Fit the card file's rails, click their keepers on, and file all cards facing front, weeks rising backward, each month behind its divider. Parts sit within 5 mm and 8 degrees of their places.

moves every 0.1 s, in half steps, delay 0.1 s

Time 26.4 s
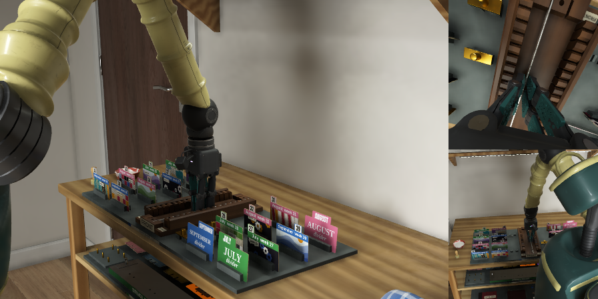C513 R485620618501600500442500581008e445457573

R495448510501480497500
R491442520501470497500
R487452532499466498500
R487464539499464498500
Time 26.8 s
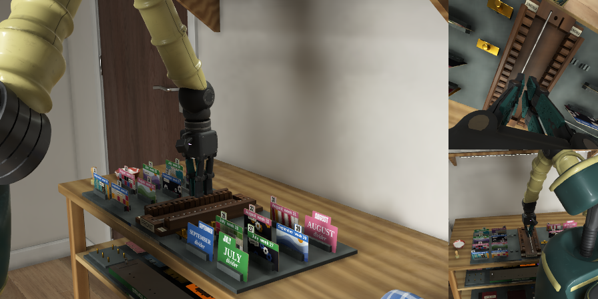C513 R483609623502600501427501568008e440451568

R486474545498464497500
R482480547498466497500
R482486550501466497500
R482490550501466497500
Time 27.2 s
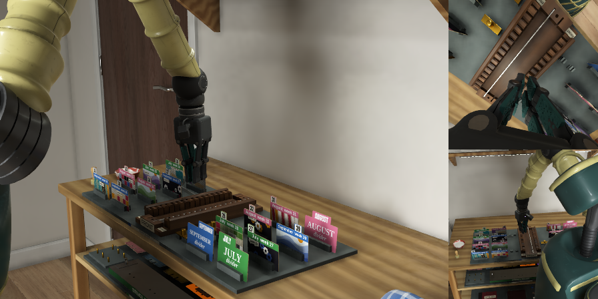C513 R480604631504600500413504549008e438451569

R485494550501466497500
R483498551499466498500
R480500551499466498500
R482500550501464497500
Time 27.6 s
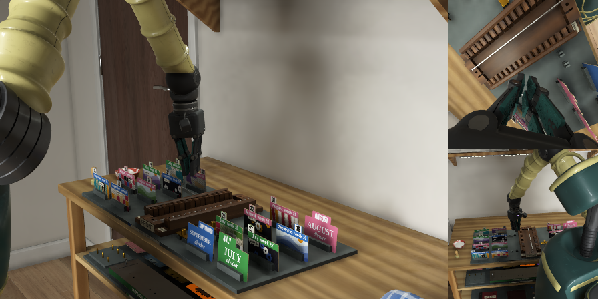C513 R476603643506600501403505524008e438453571

R482500550501464497500
R482500550501466497500
R481502552501466497500
R481502552501466497500
